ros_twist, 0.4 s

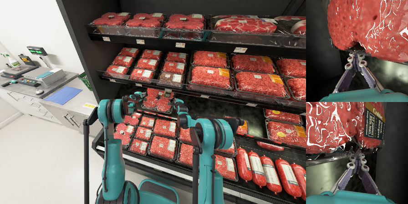R 817 26 1105, 87 25 -43, 48 -21 85, 0. L 814 333 1108, 89 -15 -43, -44 -14 -89, 0. Camera 59 26 1778, 69 20 -70, 28 -96 0

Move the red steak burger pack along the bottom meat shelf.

right_twist: {linear: {x: 0.000, y: -0.232, z: 0.001}, angular: {x: 0.00, y: 0.00, z: 0.00}}
right_gripper: {position: 0.000}
left_twist: {linear: {x: 0.001, y: -0.231, z: 0.001}, angular: {x: 0.00, y: 0.00, z: 0.00}}
left_gripper: {position: 0.000}
